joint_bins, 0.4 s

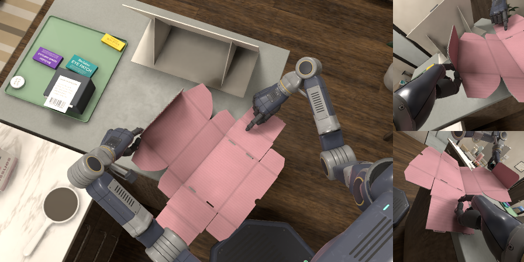R joints 42 31 -20 75 62 -110 -87, 454 -258 880, 3 20 -98, 16 97 21, 0, tips 33 78 94, 29 111 121, 6 40 64, -10 37 58, -22 37 54. L joints 9 54 -1 61 42 -97 -55, 610 153 988, -1 -12 -99, -49 86 -9, 0, tips 33 -78 95, 28 -111 120, 5 -40 64, -10 -38 59, -22 -38 55. Torso joints 609. Base. Camera 227 223 2096, 26 -22 -94, -64 -77 0

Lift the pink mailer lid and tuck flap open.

128 128 128 128 128 128 128 0 128 128 128 128 128 128 128 128 128 128 128 128 128 128 128 131 145 143 98 163 90 114 0 128 128 128 128 128 129 128 128 128 128 128 128 128 128 128 128 128 128 128
